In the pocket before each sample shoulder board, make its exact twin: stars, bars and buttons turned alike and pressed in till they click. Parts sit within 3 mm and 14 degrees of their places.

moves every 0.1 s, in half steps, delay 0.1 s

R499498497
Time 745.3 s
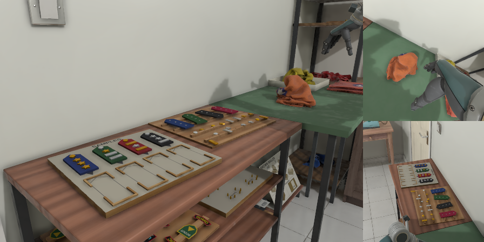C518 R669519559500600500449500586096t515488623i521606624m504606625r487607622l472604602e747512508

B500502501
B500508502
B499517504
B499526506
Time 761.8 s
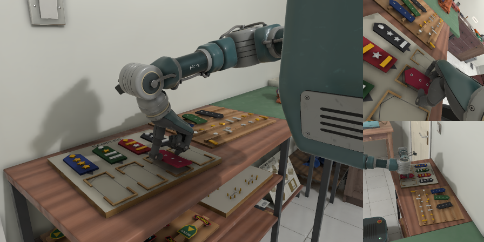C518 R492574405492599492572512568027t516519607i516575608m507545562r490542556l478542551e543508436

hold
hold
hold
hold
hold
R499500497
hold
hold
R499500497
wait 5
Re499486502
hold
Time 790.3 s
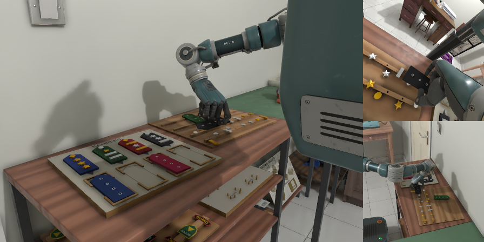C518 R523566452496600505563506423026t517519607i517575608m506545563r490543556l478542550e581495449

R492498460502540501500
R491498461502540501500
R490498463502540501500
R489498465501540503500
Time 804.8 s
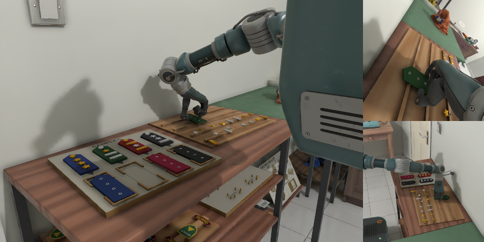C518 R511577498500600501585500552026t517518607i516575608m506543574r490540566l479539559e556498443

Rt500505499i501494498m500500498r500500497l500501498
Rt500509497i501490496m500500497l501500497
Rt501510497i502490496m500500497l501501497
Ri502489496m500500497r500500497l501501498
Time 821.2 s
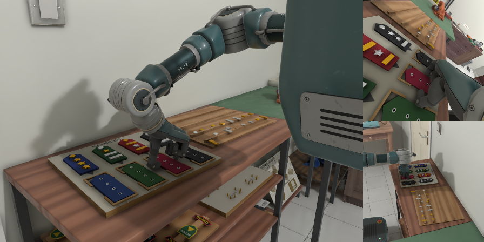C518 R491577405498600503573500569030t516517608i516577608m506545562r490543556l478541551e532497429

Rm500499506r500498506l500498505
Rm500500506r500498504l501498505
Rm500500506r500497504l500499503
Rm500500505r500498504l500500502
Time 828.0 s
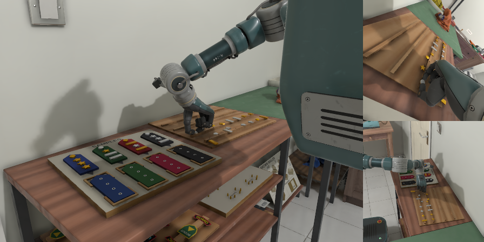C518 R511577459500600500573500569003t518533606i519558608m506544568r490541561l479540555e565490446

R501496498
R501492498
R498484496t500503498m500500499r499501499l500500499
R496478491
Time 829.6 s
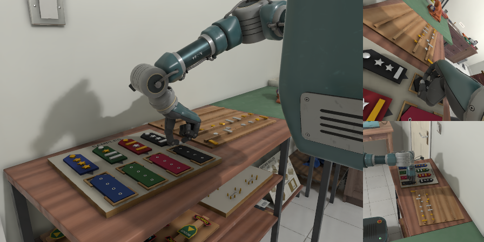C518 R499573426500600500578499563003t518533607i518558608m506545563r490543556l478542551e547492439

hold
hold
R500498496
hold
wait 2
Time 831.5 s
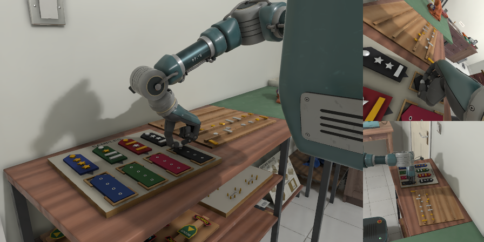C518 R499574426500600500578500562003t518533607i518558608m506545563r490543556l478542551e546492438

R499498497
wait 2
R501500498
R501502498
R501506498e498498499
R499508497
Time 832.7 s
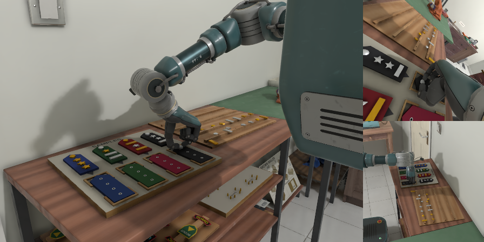C518 R499576426500600500578500562003t518533607i518558608m506545563r490543556l478542551e546492438

R499500497t499500500i500499500
Rt500499500i500501500
Rt500498500i499502500
Rt501497500i500503500
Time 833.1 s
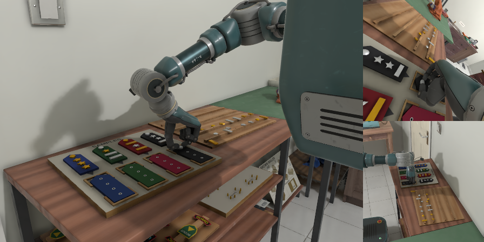C518 R499576426500600500578500562004t518532607i519558608m506545563r490543556l478542551e546493438

Rt500493501i499509500m500499504r500500503l500500502
Rt499492501i499510500m500500506r500498506l501498505
Rt499495500m500500506r500499504l501496505
Rt499498499m500500506r500498505l501498505
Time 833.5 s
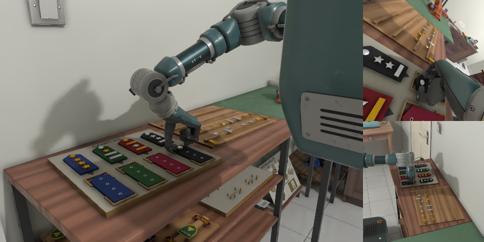C518 R499576426500600500578500562016t518525608i517567608m506544568r490542560l478541554e546493438

Rm500499505r500498503l500500503
Ri500500499r500498503l500500503
R501498498r500500502
R501494498m500500501r500500502
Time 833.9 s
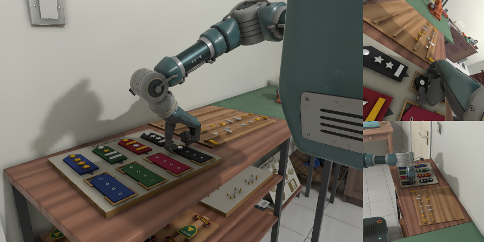C518 R499576426500600500578500562017t517524606i517569608m506544573r490540564l479539559e546493438

R501486498
R489484491495502509500
R473490479486502519500
R470500477483500520500
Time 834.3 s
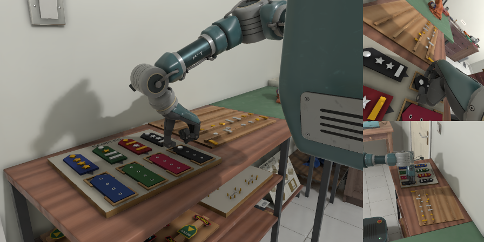C518 R498574425496600498579504562017t517524606i517569607m506544574r490540566l479539559e547491439

R483512485
R494516494498500503500
R499516497
R499514497i499501502
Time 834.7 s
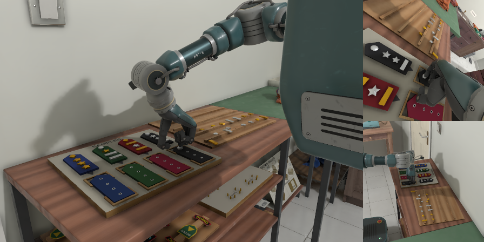C518 R494575423489599492578513561017t517524606i517568606m506544574r490540566l479539559e548493439

hold
R498512496i499502504
Ri499503504
Ri499503505
R498506496t500499500i499505505
R498496496i499506505
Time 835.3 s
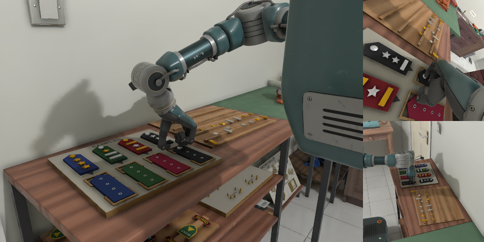C518 R494575423490599492578513561017t517524606i517568605m506544574r490540566l479539559e548493439

R500490496i499506505
R502490497
R503488499
R504484500i499502500
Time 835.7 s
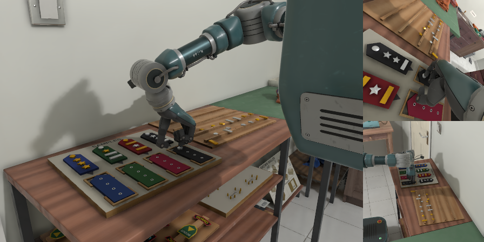C518 R494574423489599492578513561021t517523606i516573611m506544574r490540566l479539559e548492440

R512482507i500498498
R523482516501498498500i501497497
R538482533
R555486548502496497500
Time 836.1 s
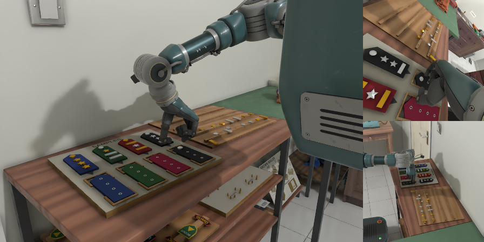C518 R497571425490599492578513562020t517523606i516573609m506544574r490540566l479539559e551490441

R568492558504496498500
R573496564505496496500
R576498568503496495500e580488519
R577500569503496495500e580488514
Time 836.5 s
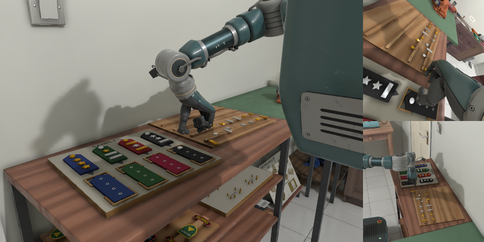C518 R510569437492599493576511564020t517523606i517572608m506544574r490540566l479539559e566487446

R576500568505496496500e583490511
R577498566505496496500
R577500566505496496500
R577502569505496496500
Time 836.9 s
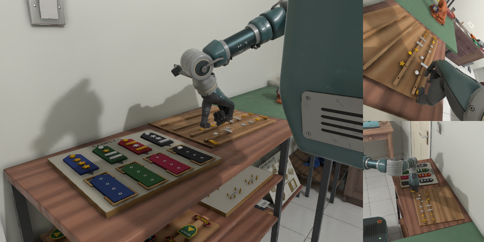C518 R526569452495600495575507566020t517523606i517572608m506544574r490540566l479539559e583485448

R577508569505496496500
R576510568505496496500
R572514563503496495500e571522492
R566514557503496495500
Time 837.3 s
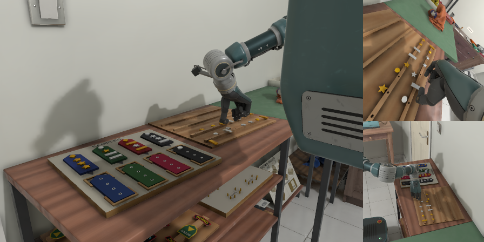C518 R542570467497600498573503569020t517523606i517572608m506544574r490540566l479539559e599487448

R554514545504496498500
R537510532
R520506517e519518495
R509504505501500498500e511518497
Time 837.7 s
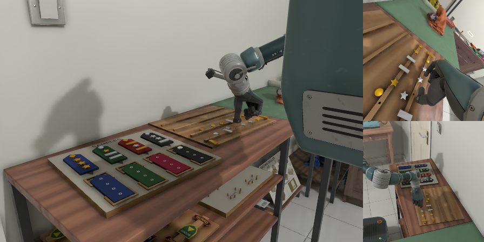C518 R554573477499600499571501571020t517523606i517572608m506544574r490540566l479539559e610490446

Re503514499
hold
hold
hold
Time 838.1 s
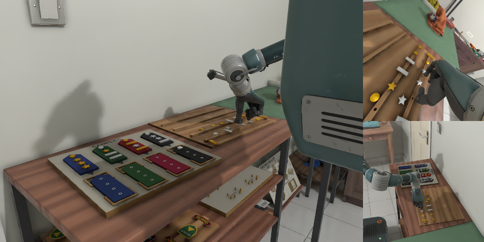C518 R555574478500600500571500571020t517523606i517572608m506544574r490540566l479539559e611492445

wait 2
R500508496t500504500i500495500
R500518496
R502518497i500495500
R501512498i501495500
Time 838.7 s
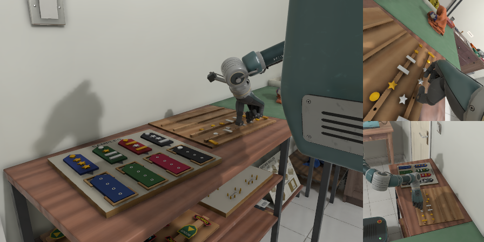C518 R555576478500600500571500571015t517526607i517567608m506544574r490540566l479539559e611493446

Rt501502500i501495500
Ri501495500
Rt500503500i500495500
Rt500504500i500495500
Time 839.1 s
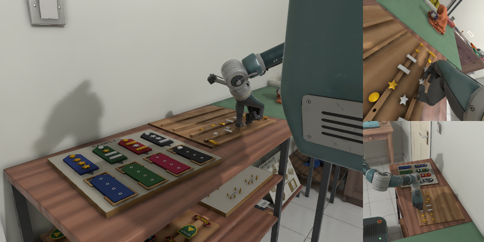C518 R555577478500600500571500571009t518528607i518562608m506544574r490540566l479539559e610494446

Rt500504500i501495500
Rt500504500i501495500
Rt500503500i501495500
Rt500503500i500499500
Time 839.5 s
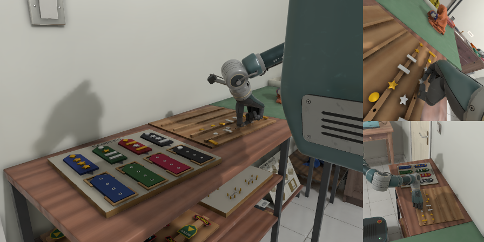C518 R555577478500600500571500571002t518533607i519557608m506544574r490540566l479539559e610494446

Rt500500499i500498499
Rt500502498i500496497m500500498r500500499l500500499
Rt501505497i501493496m500500497r500500497l501500497
Rm500500497
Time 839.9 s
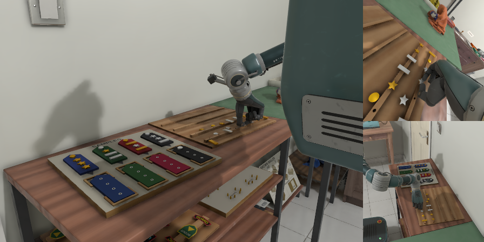C518 R555577478500600500571500571002t518533607i518556608m506544573r490540565l478539559e610494446

Rm500500497r500500497
Rm500500497r500500497l501500497
Rt500505497m500500497
Rm500500497r500500497
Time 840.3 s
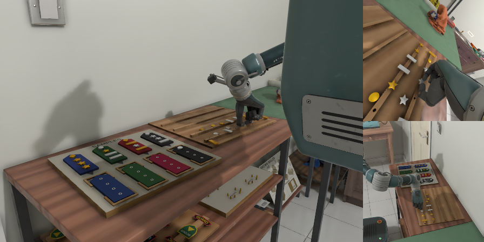C518 R555577478500600500571500571002t518533607i518556608m507544569r490540561l479539555e610494446

Rm500500497r500500497l500500498
hold
Rm500500497r499501498l500501498
R499498497
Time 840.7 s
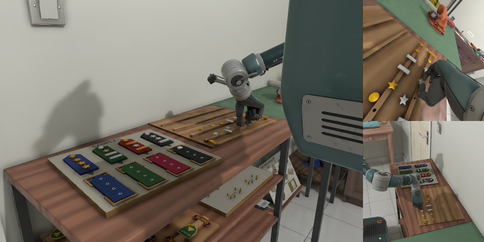C518 R555577478500600500571500571002t518533607i518556608m507544566r491540558l479539553e610494446

R499494497
R498486496m500501498r500501499l500501499
R497478493
R491474485
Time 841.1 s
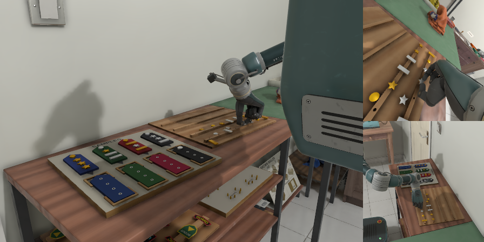C518 R555576478500600500571500571002t518533607i518556609m507544563r490541557l479541552e611493446

R479476473r500502499l500501499
R462480455t500503498i501495497
R447484437t500501499i501496498m500500501r500501500l500500501
R435490422m500500503r500500502
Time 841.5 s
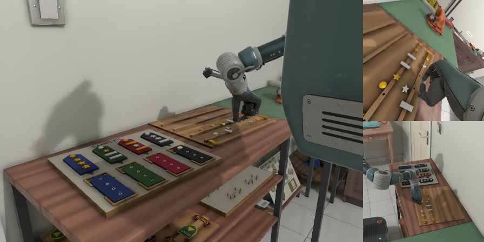C518 R549571472500600500571500571002t518533607i518556609m507545562r490543556l478542551e608492446

R428494415m500499503l501499502
R425498412m500499503r500500502l501499502
R426500410e411502507
R427500413500500500500e407500502
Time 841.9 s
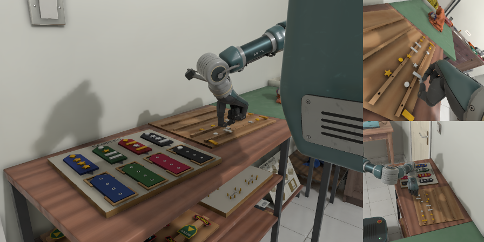C518 R534571454500600500571500571002t518533607i519556609m507544566r490542558l479540553e593492449

R427500413e400500495
R425504412e395492487
R425506412e393490479
R429508417e396482471
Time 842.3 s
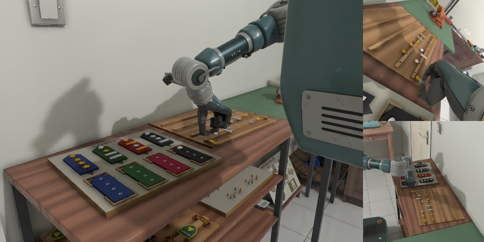C518 R517572434500600500571500571002t518533607i519556609m507544566r490542559l479540554e566491446

R438506425e408490469
R451506439t500502498e430502473
R466508456
R480506476
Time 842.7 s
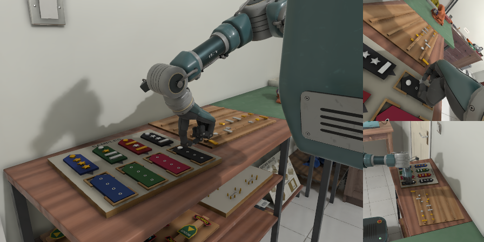C518 R507573422500600500571500571002t518533607i519556609m507544566r490542559l479540554e552490441

R491502488
hold
hold
hold
hold
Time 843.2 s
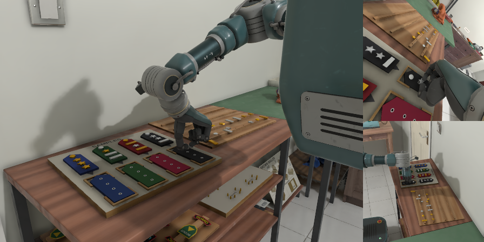C518 R505574420500600500571500571002t518533607i519556609m507544566r490542559l479540554e549491440

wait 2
R499504497
R499508497
R499512497
R501510498
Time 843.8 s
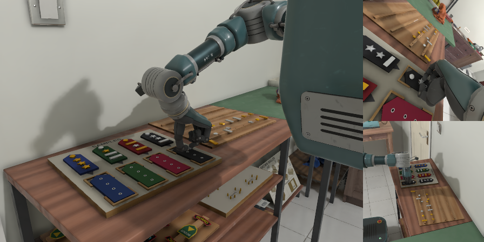C518 R505575420500600500571500571002t518533607i519556609m507544566r490542559l479540554e549492440

R501506498
hold
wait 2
Rt500501499i500498499
R499500497t500499500i500499500
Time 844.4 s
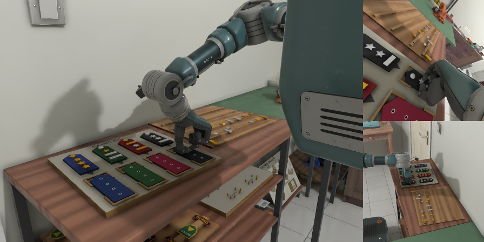C518 R505576420500600500571500571002t518533607i519556609m507544566r490542559l479540554e548493440

Ri500501500
Rt500498500i500502500
Rt500497500i500503500
Rt500494500i499509500m500500503r500500502l500500502
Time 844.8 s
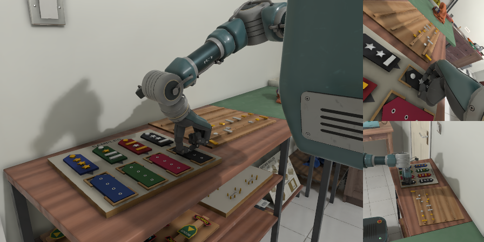C518 R505576420500600500571500571003t518532607i519557609m507544566r490542559l479540554e548493440

Rt499490501i498512499m500500505l500500503
Rt499494501m500500506l500500503
Rt499498499i499505499r500500502l500500503
Rt500501499i500501500m500500503
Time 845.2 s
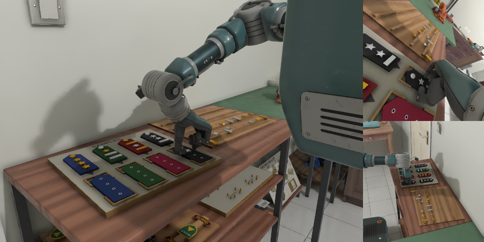C518 R505576420500600500571500571018t517523607i517569608m507544571r490542561l479540556e548493440

Rr499500502
Rr499500502l500499501
R499494497
R499486497
R491484492494500506500r500499501l501500501
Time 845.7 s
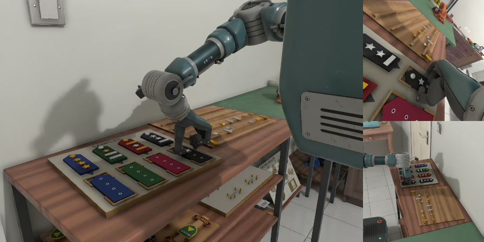C518 R505576420500600500571500571018t517524606i517570608m507544574r489542564l478539559e548493440

R472490480485500517500l501500501
R467500477481500519500
R481510486r500499501
R496516495
